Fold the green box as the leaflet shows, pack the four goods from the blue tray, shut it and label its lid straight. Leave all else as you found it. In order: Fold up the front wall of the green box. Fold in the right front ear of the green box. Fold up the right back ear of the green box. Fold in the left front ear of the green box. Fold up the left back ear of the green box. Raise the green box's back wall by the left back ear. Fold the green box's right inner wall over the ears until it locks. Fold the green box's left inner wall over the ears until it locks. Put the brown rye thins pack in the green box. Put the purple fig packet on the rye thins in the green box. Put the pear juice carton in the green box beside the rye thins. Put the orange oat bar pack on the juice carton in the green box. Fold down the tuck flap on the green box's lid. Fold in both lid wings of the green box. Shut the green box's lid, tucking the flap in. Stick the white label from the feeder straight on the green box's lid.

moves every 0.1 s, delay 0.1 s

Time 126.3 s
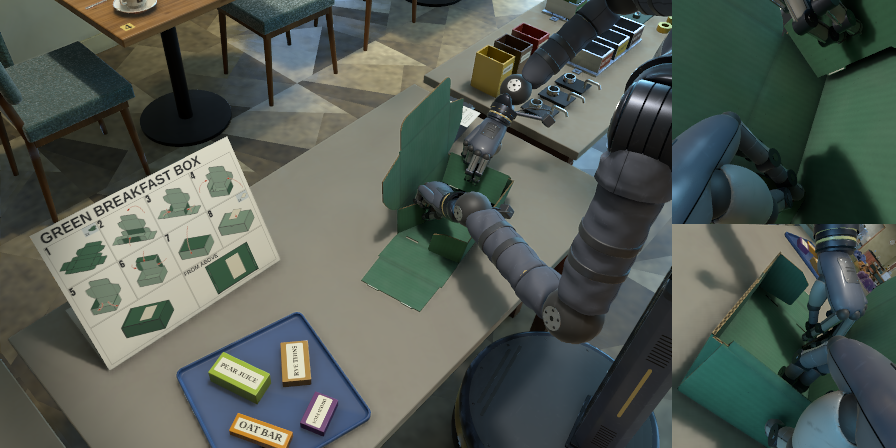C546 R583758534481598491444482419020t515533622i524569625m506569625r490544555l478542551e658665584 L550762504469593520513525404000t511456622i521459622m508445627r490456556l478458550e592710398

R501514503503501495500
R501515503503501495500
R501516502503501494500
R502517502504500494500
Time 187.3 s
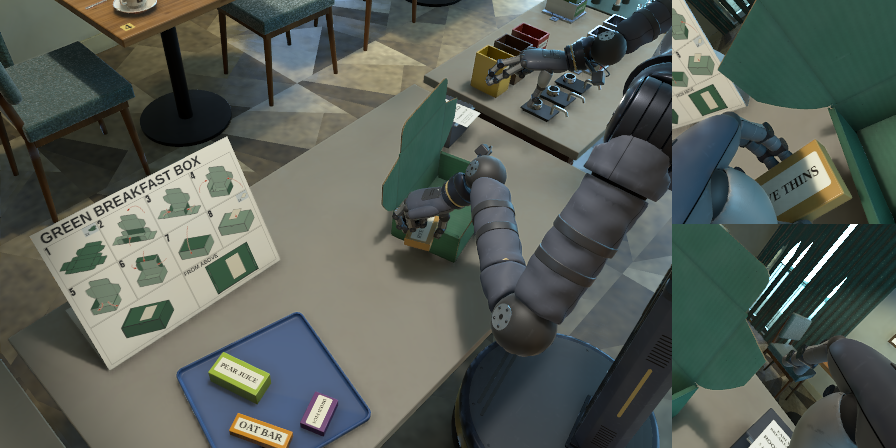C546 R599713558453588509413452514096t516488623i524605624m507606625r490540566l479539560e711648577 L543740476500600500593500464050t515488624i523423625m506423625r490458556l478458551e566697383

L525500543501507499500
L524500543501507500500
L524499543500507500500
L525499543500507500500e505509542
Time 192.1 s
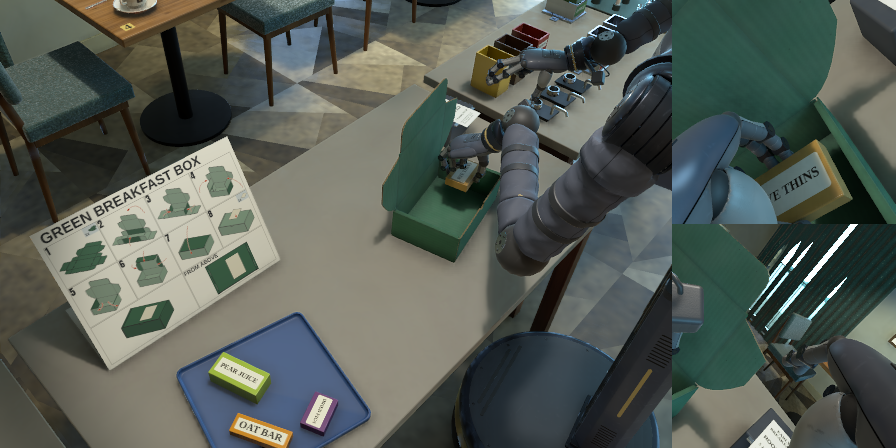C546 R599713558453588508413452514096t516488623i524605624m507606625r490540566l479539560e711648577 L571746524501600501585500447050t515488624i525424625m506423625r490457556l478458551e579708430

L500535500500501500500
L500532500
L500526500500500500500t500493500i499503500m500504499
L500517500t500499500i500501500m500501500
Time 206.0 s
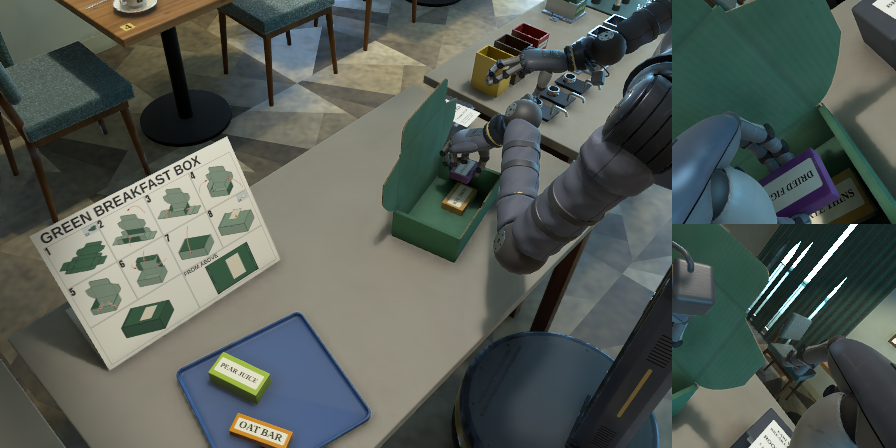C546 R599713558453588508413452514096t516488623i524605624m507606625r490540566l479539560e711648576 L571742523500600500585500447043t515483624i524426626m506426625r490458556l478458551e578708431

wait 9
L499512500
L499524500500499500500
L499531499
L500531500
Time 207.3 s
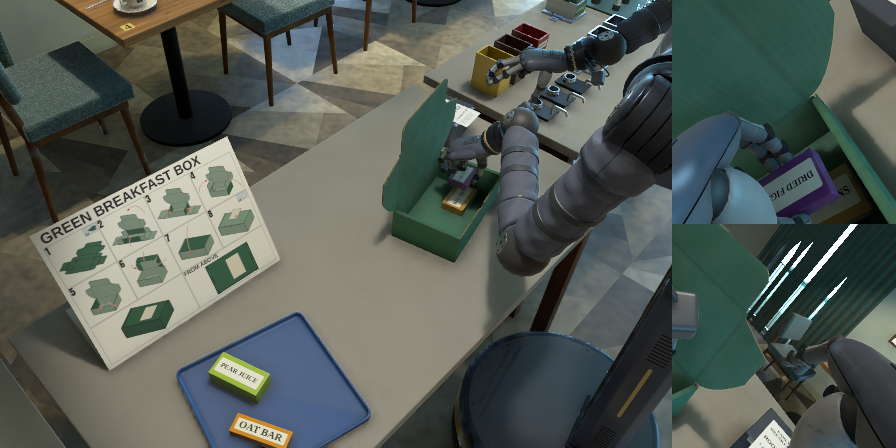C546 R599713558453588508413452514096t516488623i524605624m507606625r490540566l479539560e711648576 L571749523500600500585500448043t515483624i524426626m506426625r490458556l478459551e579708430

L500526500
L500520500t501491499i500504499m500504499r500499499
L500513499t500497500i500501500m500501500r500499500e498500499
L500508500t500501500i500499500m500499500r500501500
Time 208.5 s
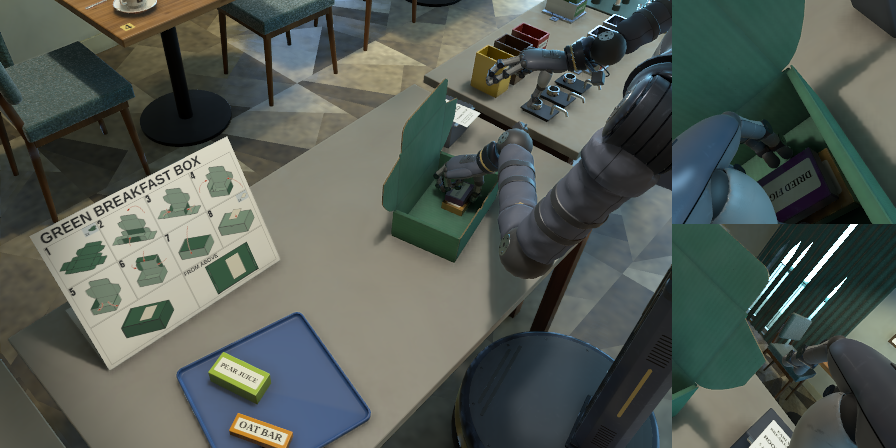C546 R599713558453588508413452514096t516488623i524605624m507606625r490540566l479539560e711648576 L571761523500600500585500448060t515491624i524416626m506417625r490460561l479460556e580709429

Lr500500502l500500502
Lr500500502
Lr500500502
Lr500500502l500500501
Lr500500502
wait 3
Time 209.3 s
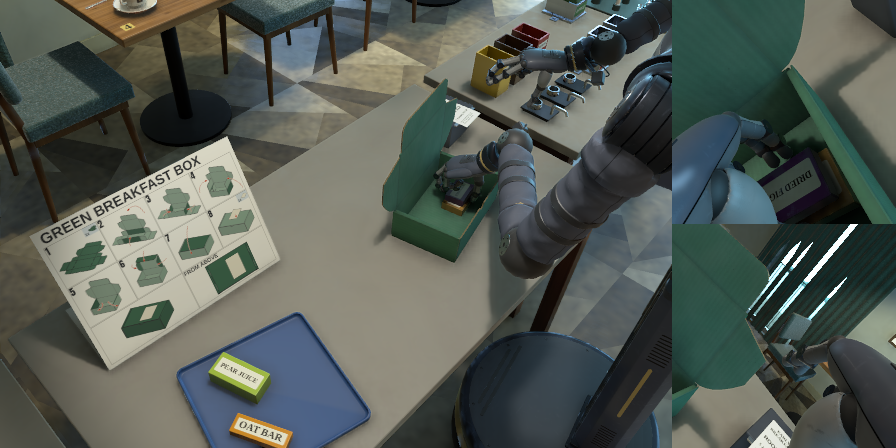C546 R599713558453588508413452514096t516488623i524605624m507606625r490540566l479539560e711648576 L571761523500600500585500448060t515491624i524416626m506417625r490460566l478460559e580709429

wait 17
L500485499
L500469499
L499458498
L495455495500498500500t500504500i500496500m500495500
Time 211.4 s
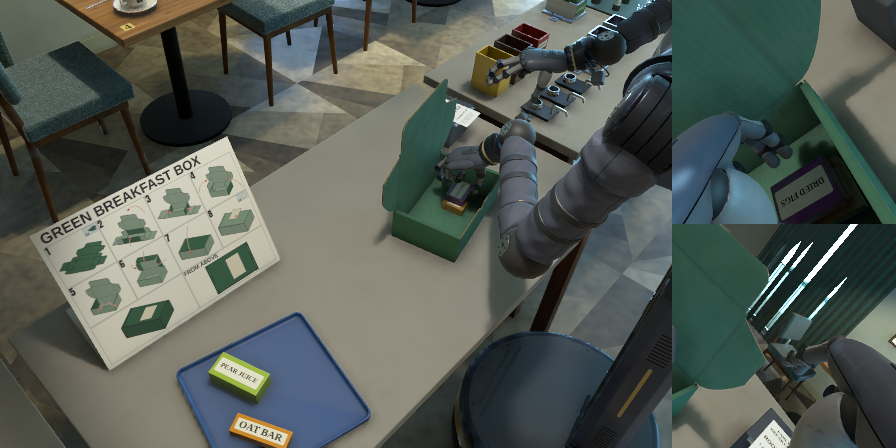C546 R599713558453588508413452514096t516488623i524605624m507606625r490540566l479539560e711648576 L571754523500600501585500448060t515491624i524416626m506417625r490460566l478460559e580709429

L484465484500493500500e490497494
L473480473500489500500e488498484
L466491466500487500500e489499477
L465496463500486500500
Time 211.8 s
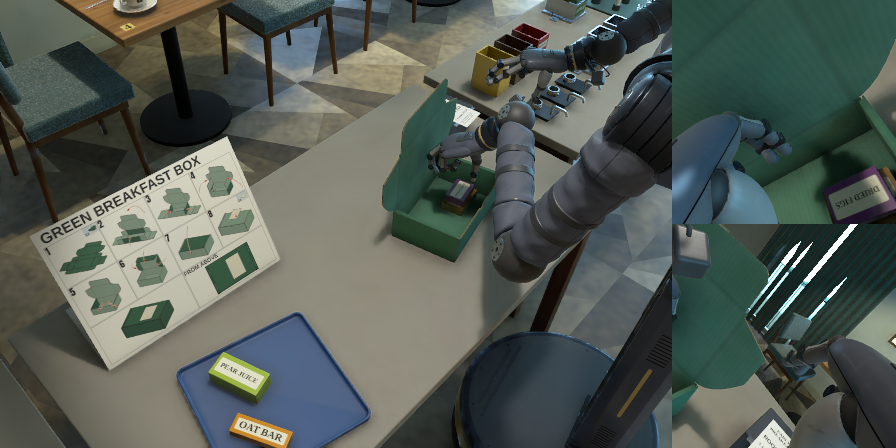C546 R599713559453588508413452514096t516488623i524605624m507606625r490540566l479539560e711648576 L563739515500600501591500458067t514494624i524412626m507412625r490460566l478460559e576708426

L465497463499486500500
L465498464499486500500
L465498464500486500500e491496475
L465498464500486500500
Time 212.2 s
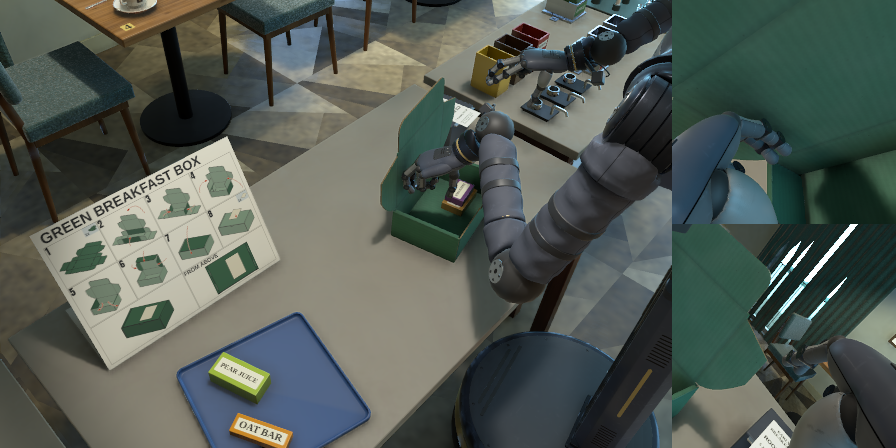C546 R599713558453588508413452514096t516488623i524605624m507606625r490540566l479539560e711648576 L547738499500600501597500477068t514494624i524412626m507412625r490460566l478460559e573707415

L464497463500486500500
L465497463500486500500
L465497464499487500500
L465497465499487500500e491492481
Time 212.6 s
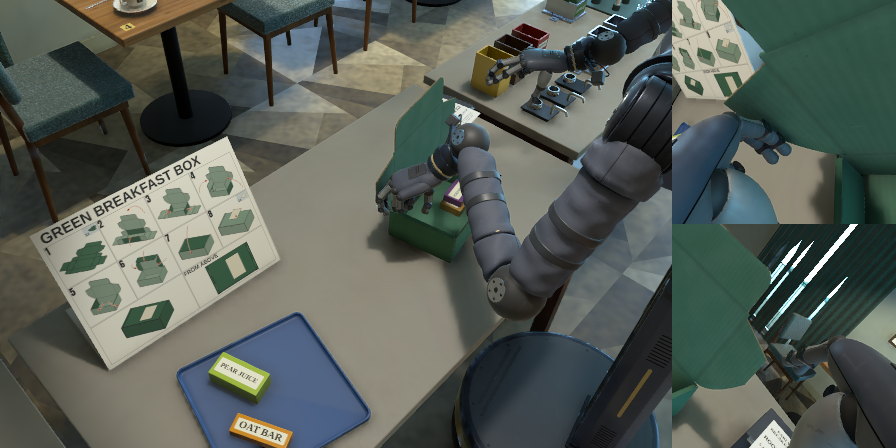C546 R599713558453588508413452514096t516488623i524605624m507606625r490540566l479539560e711648576 L532737483500600501600500498068t514494624i524412626m507412625r490460566l478460559e570705405

L465497464500486500500e491492481
L465497463500486500500e493492483
L465498463499486500500e494493485
L465497463499486501500e494492487
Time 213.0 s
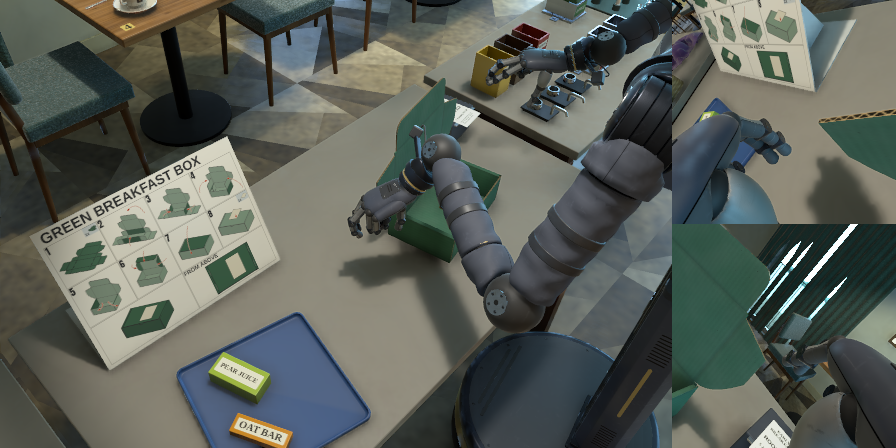C546 R599713558453588508413452514096t516488623i524605624m507606625r490540566l479539560e711648576 L517735468500600501598499519068t514494624i524412626m507412625r490460566l478460559e567702397

L466497464500486501500e494493488
L465497464500486500500e493493489
L465497464500486500500e492492492
L465496464500486500500e491492493
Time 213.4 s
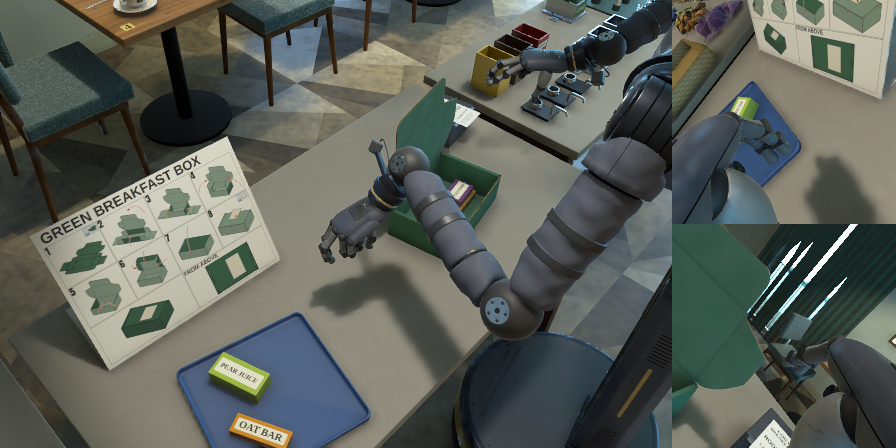C546 R599713558453588508413452514096t516488623i524605624m507606625r490540566l479539560e711648576 L501734452500600501592500539068t514494624i524412626m507412625r490460566l478460559e564699391

L465497464500486500500e490492495
L465497464499486501500e490492497
L465497464499486501500e489492498
L465497464500486500500e488492499
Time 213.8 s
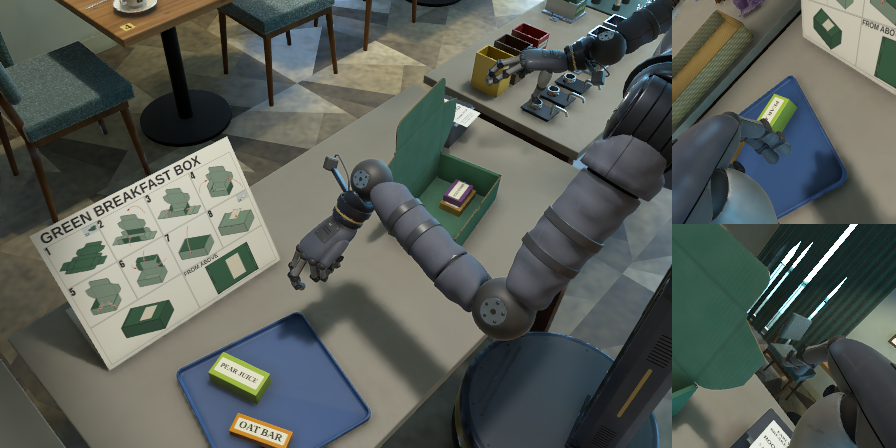C546 R599713558453588509413452514096t516488623i524605624m507606625r490540566l479539560e711648576 L488733438500600501583500555068t514494624i524412626m507412625r490460566l478460559e560695389

L466497464500486500500e486491501
L465496464500486500500
L465496464500487501500
L465497464499487501500
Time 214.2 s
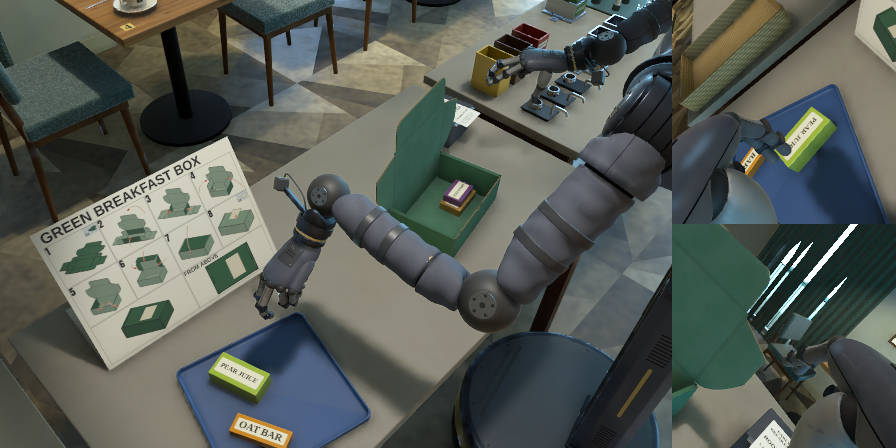C546 R599713558453588508413452514096t516488623i524605624m507606625r490540566l479539560e711648577 L471732421500600501568499573068t514494624i524412626m507412625r490460566l478460559e554691390

L465497463499486500500
L466497465500486500500
L470497469500488501500
L475498474499490501500
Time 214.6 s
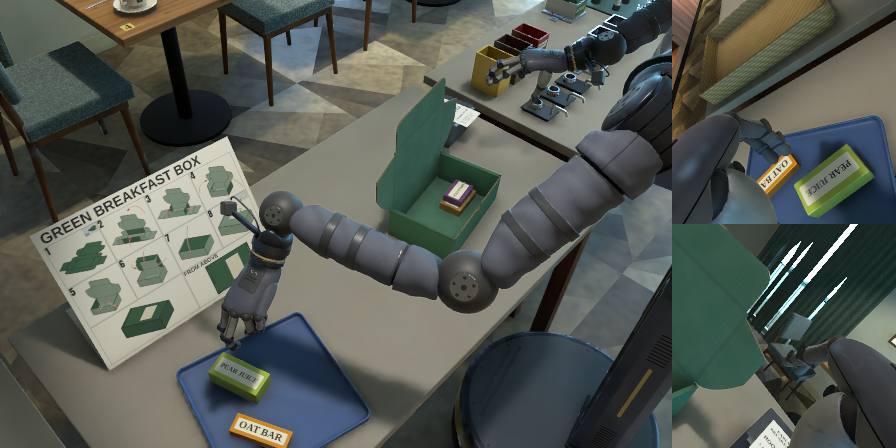C546 R599713558453588509413452514096t516488623i524605624m507606625r490540566l479539560e711648577 L456731405500600501552499585068t514494624i524412626m507412625r490460566l478460559e545686394

L486498484499494501500
hold
L500499500
hold
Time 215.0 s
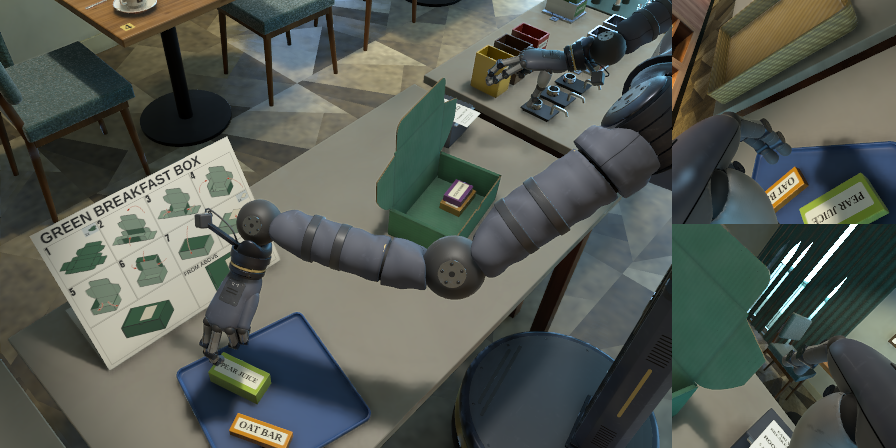C546 R599713558453588508413452514096t516488623i524605624m507606625r490540566l479539560e711648576 L451730400500600501546500589068t514494624i524412626m507412625r490460566l478460559e540681398

hold
hold
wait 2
R500503500 L500503500
R500510500e499508501 L500510500e499507499
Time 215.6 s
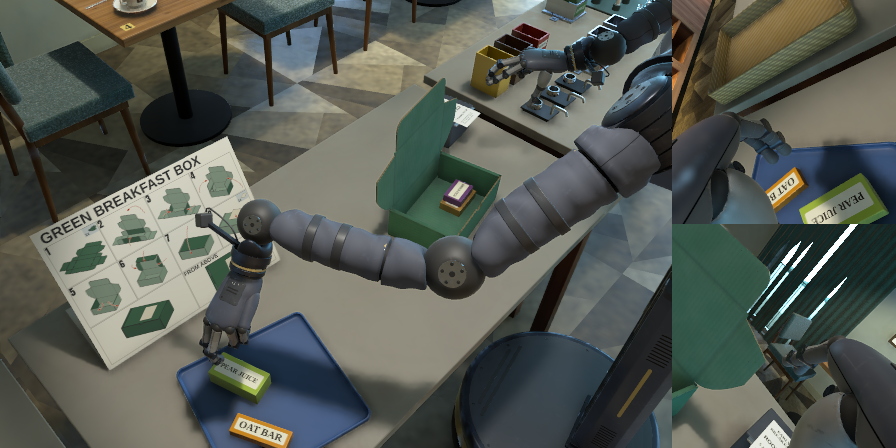C546 R599713558453588509413452514096t516488623i524605624m507606625r490540566l479539560e711648576 L451730400499600500546500589068t514494624i524412626m507412625r490460566l478460559e540681398

R500518500e499516501 L500518500e499516498
R500523501e500523500 L500524500e500522500
R500524500e500524499 L500524500e500522501
R500522500e499522500 L500522500e500521501
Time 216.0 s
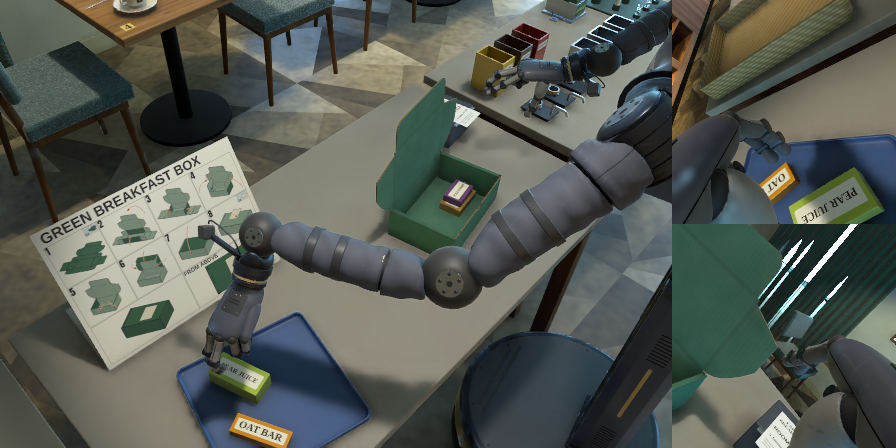C546 R599722558453588508413452514096t516488623i524605624m507606625r490540566l479539560e711655576 L451739400499600500546500589068t514494624i524412626m507412625r490460566l478460559e540687398

R500521500e499521500 L500521500e500520500
R500520500e500520500 L500520500e500520500
R500518500e500519500 L500518500e500520499
R500513500e500514502 L500513500e499519498
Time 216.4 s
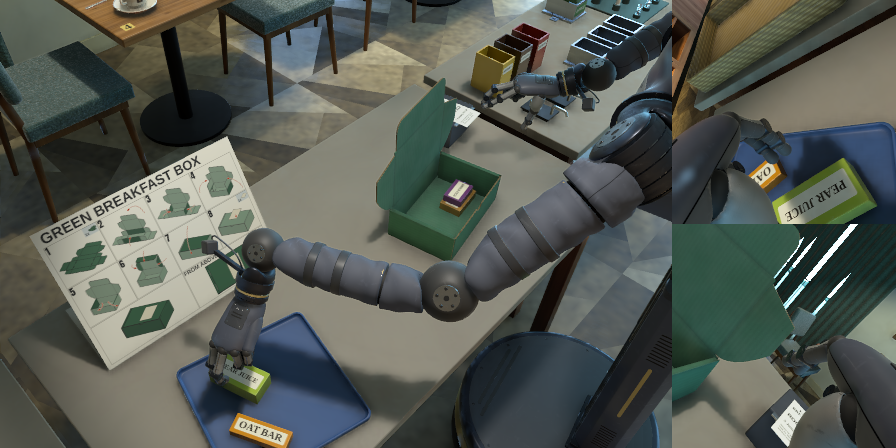C546 R599731558453588508413452514096t516488623i524605624m507606625r490540566l479539560e711664576 L451748400499600500546500589068t514494624i524412626m507412625r490460566l478460559e540696398

hold
hold
hold
L501501500
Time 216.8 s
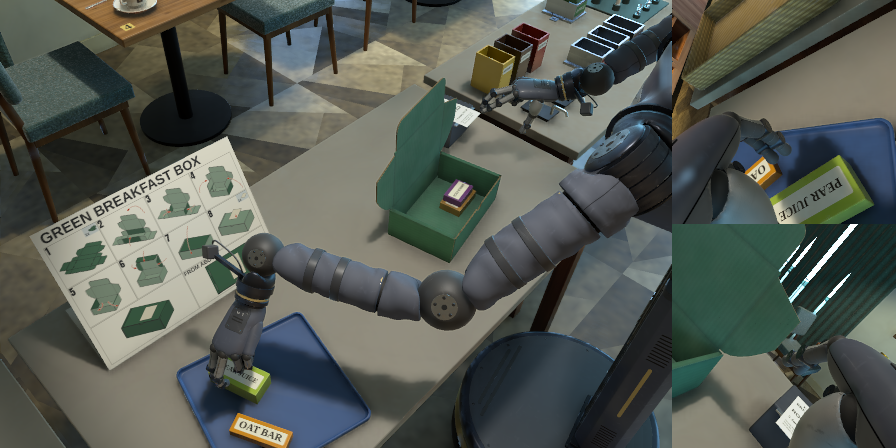C546 R599733558453588509413452514096t516488623i524605624m507606625r490540566l479539560e711667577 L451750400499600500546500589068t514494624i524412626m507412625r490460566l478460559e540701397

hold
hold
hold
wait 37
L502515501500500499500m500501500
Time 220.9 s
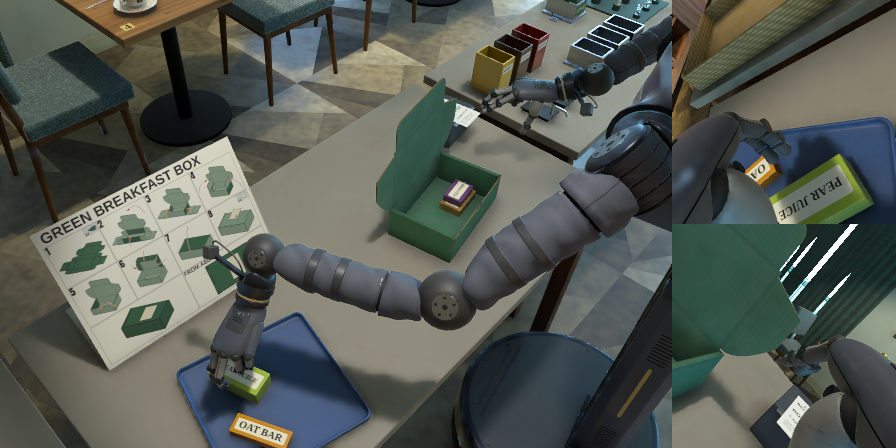C546 R599733558453588508413452514096t516488623i524605624m507606625r490540566l479539560e711668577 L451750400499600500546500589068t514494624i524412626m507412625r490460566l478460559e540701397

L503529502500499499500t501496500i500504500m500504500
L503534502t501495500m500505500
L501529501i500504500m500505500
L500519500t500495500i500505500m500505500
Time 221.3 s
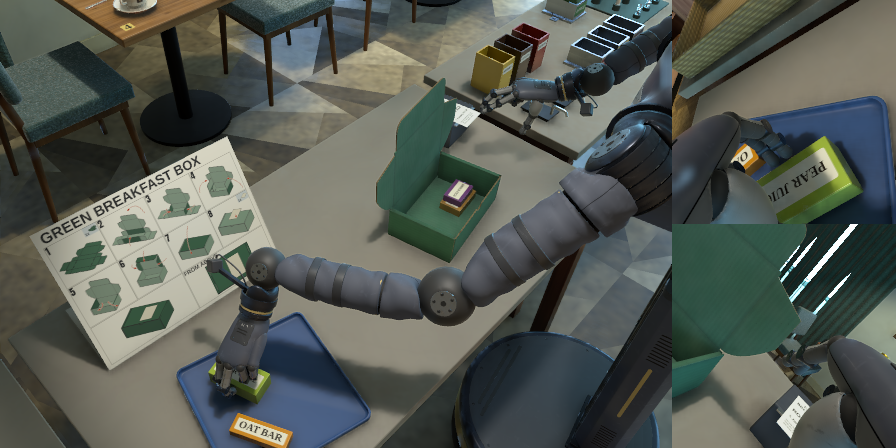C546 R599733558453588508413452514096t516488623i524605624m507606625r490540566l479539560e711668577 L452761401500600500545500589061t515491624i524416626m506416625r490460566l478460559e541702400

L500509500t500496500m500505500
L500503500t500496500i500505500m500505500
Lt500496500i500505500m500505500
Lt500496500i500505500m500499500
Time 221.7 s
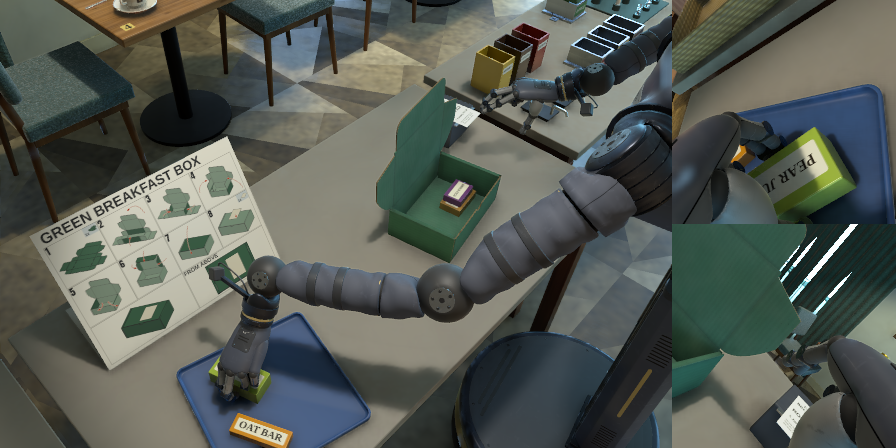C546 R599733558453588508413452514096t516488623i524605624m507606625r490540566l479539560e711668577 L452765401500600500545500589051t515486624i524421626m506421625r490460566l478460559e541703402

Lt500496500i500501500m500499500
Lt500497500i500501500m500502500
Lt500493499i499504499m500506499r500500498l501500498
Lt501489498i499507499m500507498r500500497
Ll501500497
Lt501488499i500507500m500506499r500500497
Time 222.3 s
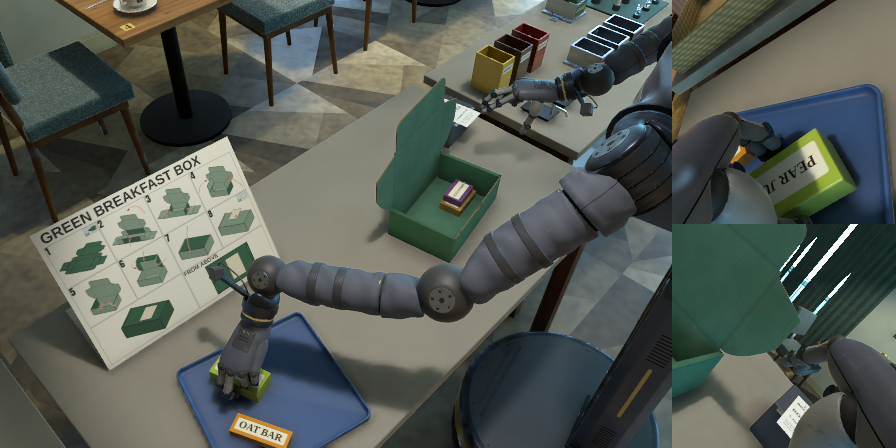C546 R599733558453588508413452514096t516488623i524605624m507606625r490540566l479539560e711668577 L452765401500600500545500589046t515484624i523423625m507423625r490460564l479460558e541703402

Li500507499r500500497l500500498
Lr500500497l500500498
Li499506499r500500497l500500498
hold
Lr500499497l500499498
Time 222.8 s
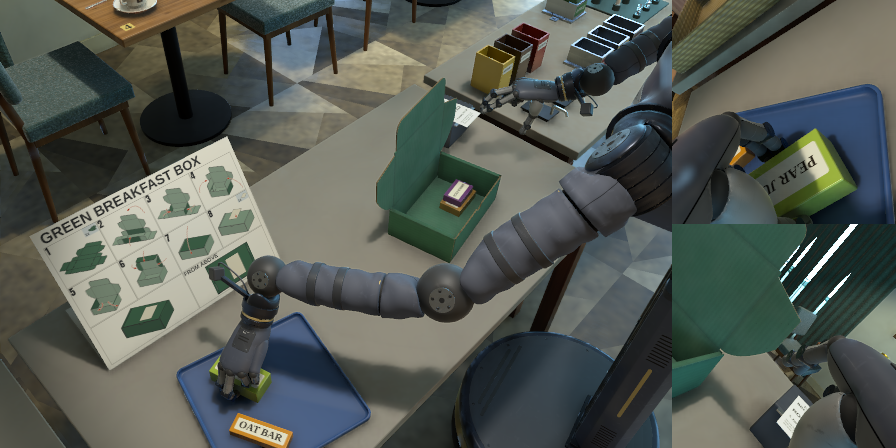C546 R599733558453588508413452514096t516488623i524605624m507606625r490540566l479539560e711668577 L452765401500600500545500589046t515484625i524424625m507423625r491460559l479460554e541703402

hold
L500492500
L500477500r499499499l500499498
L502462502500501500500
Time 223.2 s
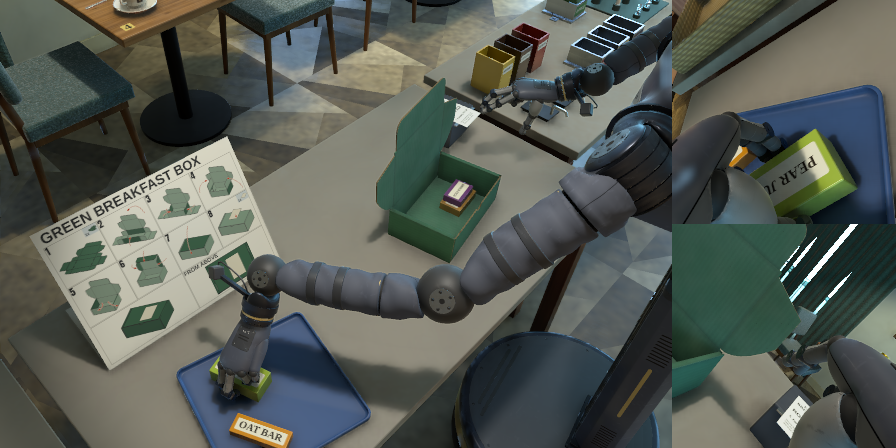C546 R599733558453588508413452514096t516488623i524605624m507606625r490540566l479539560e711668577 L452765401500600500545500589046t515484625i524423625m507423625r491459557l479459553e541703402

L507452505500503500500
L516458513500508500500r500499499
L526474523500513500500
L534489529500517500500e521512477
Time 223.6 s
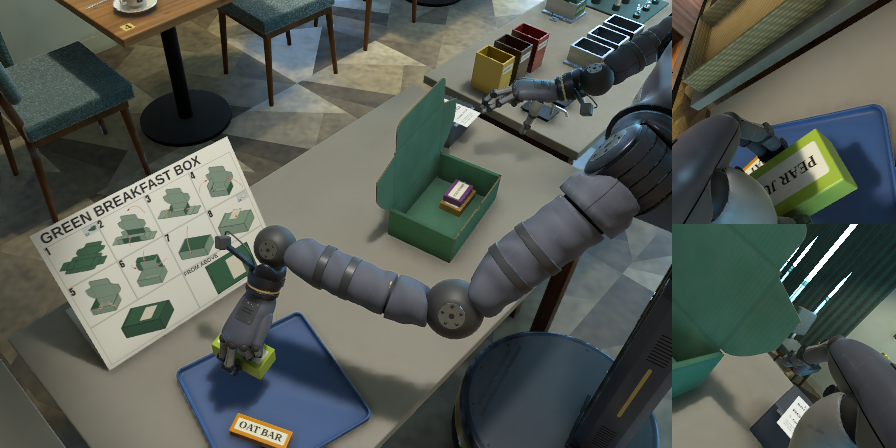C546 R599733558453588508413452514096t516488623i524605624m507606625r490540566l479539560e711668577 L456747405500600500552500585046t515484625i524423625m507423625r490458556l478458551e543703395

L536494531500518500500e521511478
R501500500 L536496531500518499500e520509482
L536496532500518499500e518508486
L536496532500518500500e516506487
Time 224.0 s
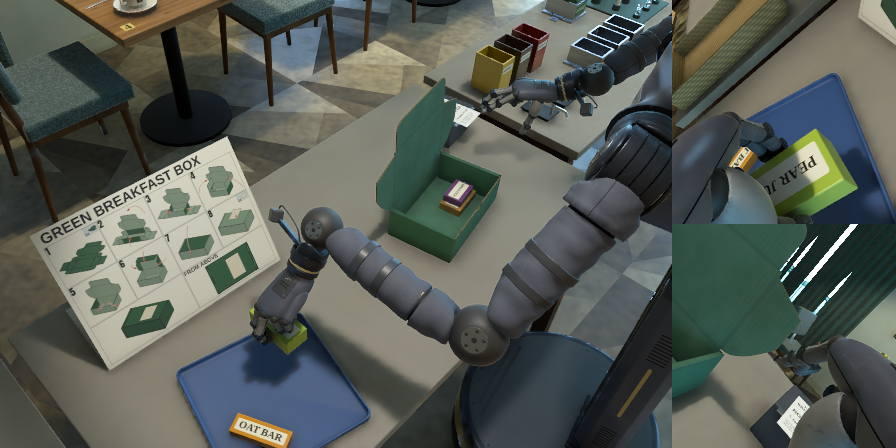C546 R599733558453588509413452514096t516488623i524605624m507606625r490540566l479539560e711668577 L472745418500600500573500569046t515484625i524423625m507423625r490458556l478458551e552708386

L536496532501519500500e515505488
L536496531501518499500e513504490
L536496531500518499500e511503493
L535496532500518500500e509503494
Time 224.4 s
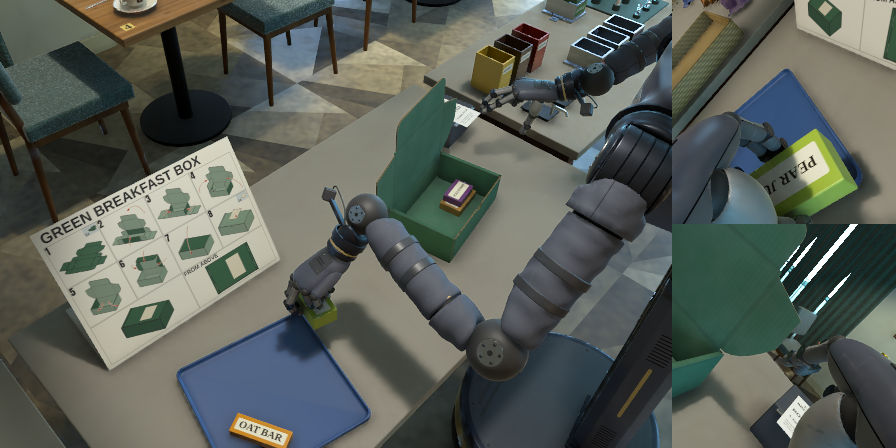C546 R599733558453588509413452514096t516488623i524605624m507606625r490540566l479539560e711668577 L487744431500600500589500547046t515484625i524423625m507423625r490458556l478458551e559711381

L535496532500518500500e508503495
L536496531500518499500e506503497
L536496531501518499500e505503499
L536496531501518500500e504503501
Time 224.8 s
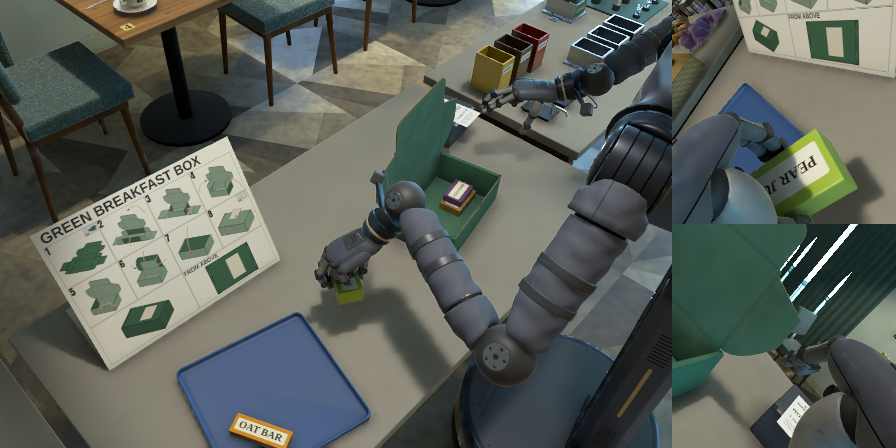C546 R599733558453588508413452514096t516488623i524605624m507606625r490540566l479539560e711668577 L503743445500600499598500521046t515484625i524423625m507423625r490458556l478458551e562712379

L536496531500518500500e503504503
L535496532500518500500e502504506
L534496532500518499500e501505509
L534496532500518499500e500506511
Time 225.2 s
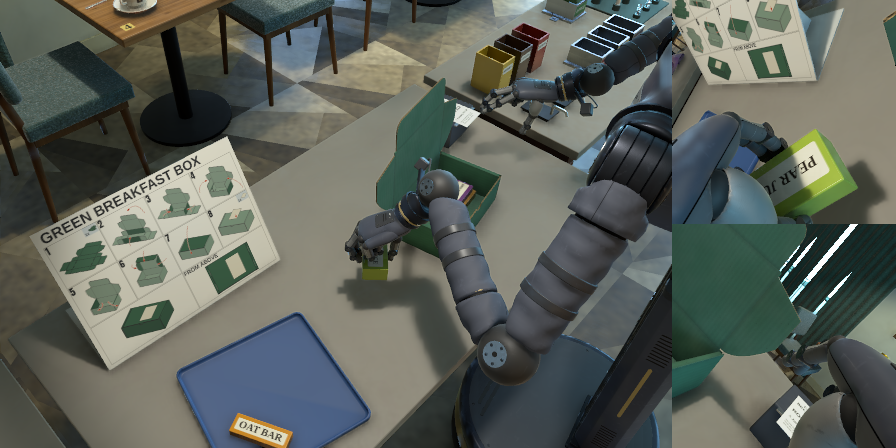C546 R599733558453588509413452514096t515488623i524605624m507606625r490540566l479539560e711668577 L518742458500600499600500494046t515484625i524423625m507423625r490458556l478458551e564714381

L535497533501518500500e499507513
L534497534501518500500
L533497534500518499500
L532497535500518499500
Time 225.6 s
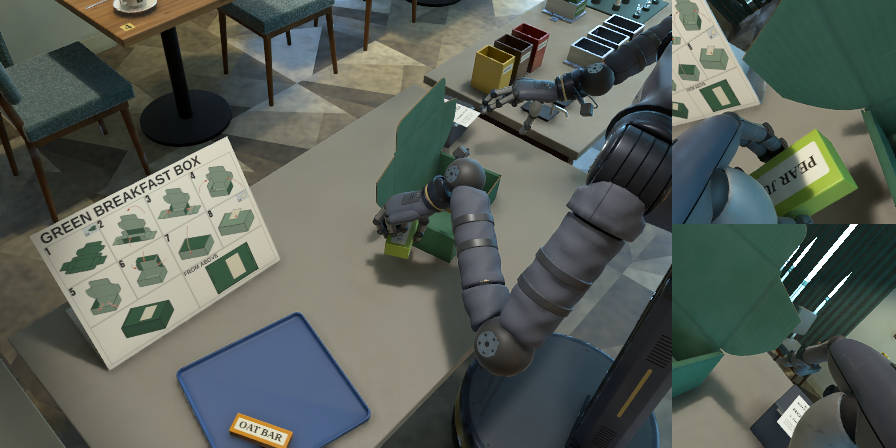C546 R599733558453588508413452514096t516488623i524605624m507606625r490540566l479539560e711668577 L533741473500600499595500467046t515484625i524423625m507423625r490458556l478458551e564717386

L532498536500517500500
L531499538501514500500
L530500540501509500500
L528501538500505500500e505510538
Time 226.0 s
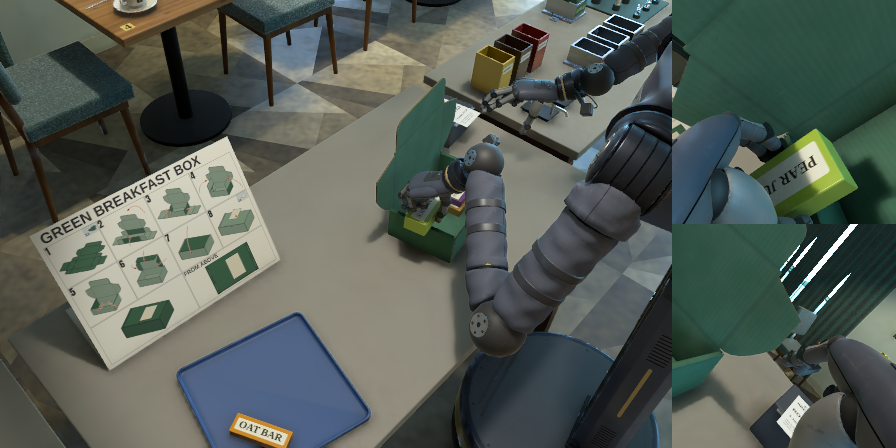C546 R599733558453588509413452514096t516488623i524605624m507606625r490540566l479539560e711668577 L546741489500600500585500447046t515484625i524423625m507423625r490458556l478458551e564721398

L524501534e506508536
L516501524e506505525
L507500511e503503511
hold
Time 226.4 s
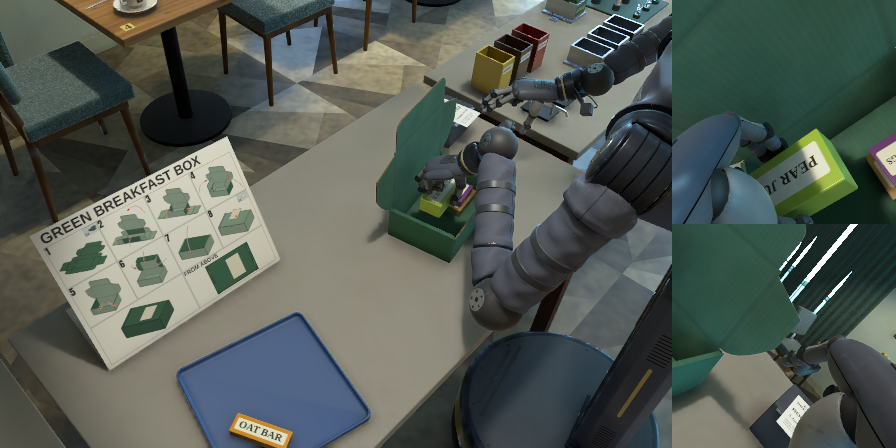C546 R599733559453588508413452514096t516488623i524605624m507606625r490540566l479539560e711668577 L555742501500600499583500444046t516484625i524423625m507423625r490458556l478458551e567725413

hold
hold
hold
hold
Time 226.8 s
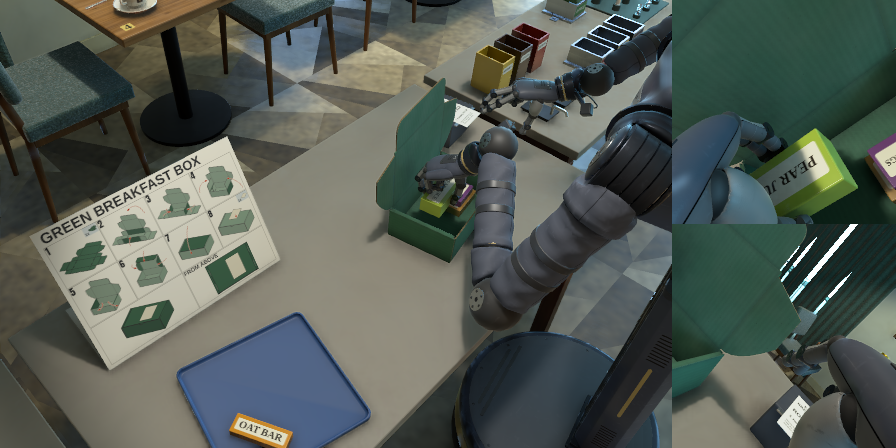C546 R599733558453588508413452514096t516488623i524605624m507606625r490540566l479539560e711668577 L555742501500600499583500444046t516484625i524423625m507423625r490458556l478458551e567725413

hold
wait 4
Lt499488498i500506499m499506499r500499500
hold
hold
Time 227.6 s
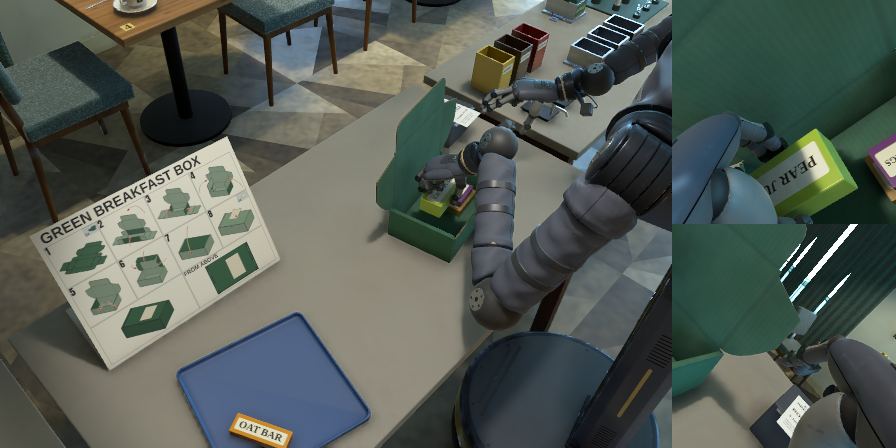C546 R599733558453588508413452514096t516488623i524605624m507606625r490540566l479539560e711668577 L555742501500600499583500444046t515484625i524423625m506423626r490457556l478458551e567725413

hold
hold
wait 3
Lt502488498
hold
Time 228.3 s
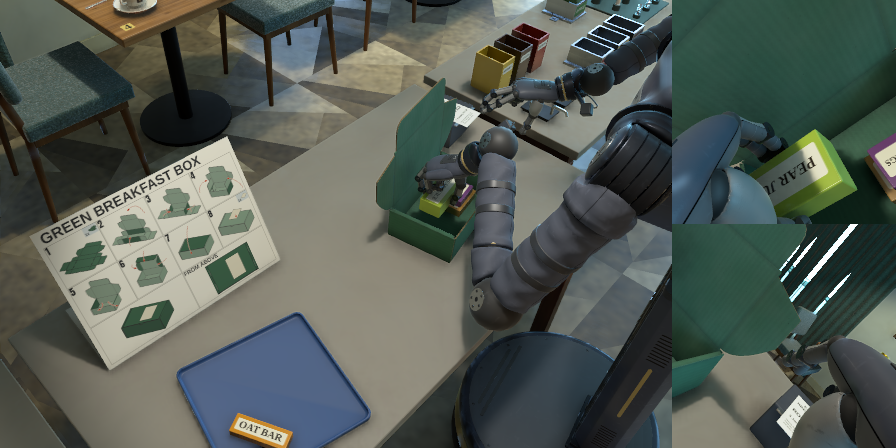C546 R599733558453588508413452514096t516488623i524605624m507606625r490540566l479539560e711668577 L555742501500600499583500444046t514484625i524424625m506423626r490457556l478458551e567725413

hold
hold
hold
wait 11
L501513500
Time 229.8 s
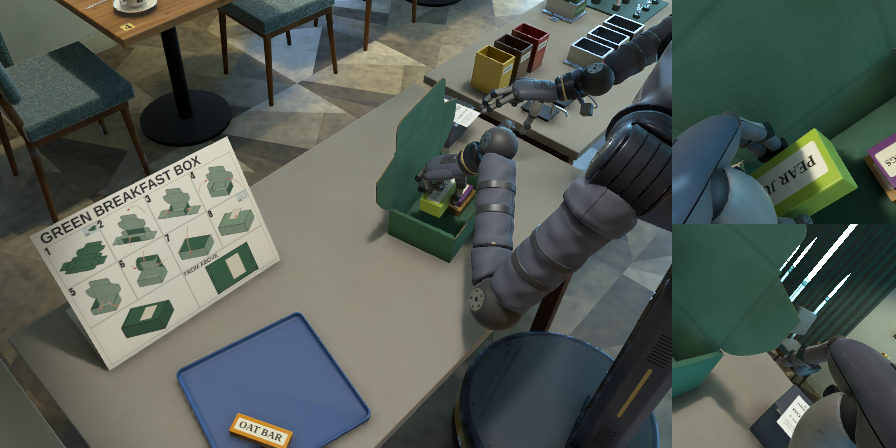C546 R599733558453588508413452514096t516488623i524605624m507606625r490540566l479539560e711668577 L555742501500600499583500444046t516484625i524423625m506423626r490457556l478458551e567725413

L501527501
L501535500
L500535500
L500532500
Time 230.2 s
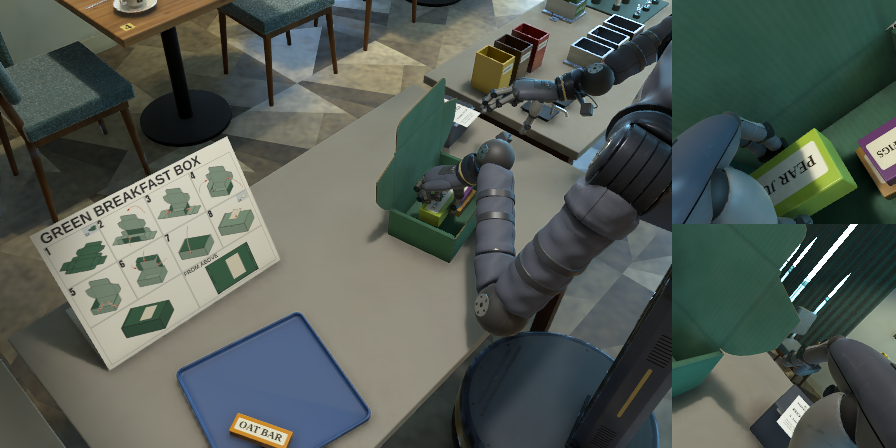C546 R599733558453588508413452514096t515488623i524605624m507606625r490540566l479539560e711668577 L555752501500600499583500445046t516484624i524423625m506423626r490457556l478458551e570726410

L500529500t500491499i500504500m500504499e504501493
L501520499t500497500i500501500m500501500e501500495
L501511499t500501500i500499500m500499500
L500503500t500502500i500498500m500498500
